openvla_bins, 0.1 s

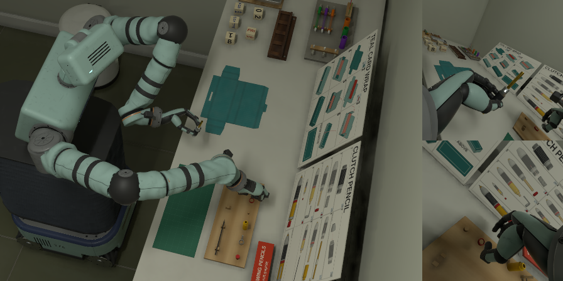R 127 173 1947, -1 46 89, 97 22 -11, 15, tips 14 20 90, 14 59 92, 6 37 62. L -49 -33 1982, 74 67 -9, -63 65 -43, 10, tips 12 -27 105, 18 -50 105, 3 -50 105. Base. Camera 1777, 2 -53 -84

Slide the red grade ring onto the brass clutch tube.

128 129 130 128 128 128 48 128 128 128 128 128 128 128 128 128 128 128 128 128 128 128 0 128 128 128 128 128 128 128 128 128 128 128 128
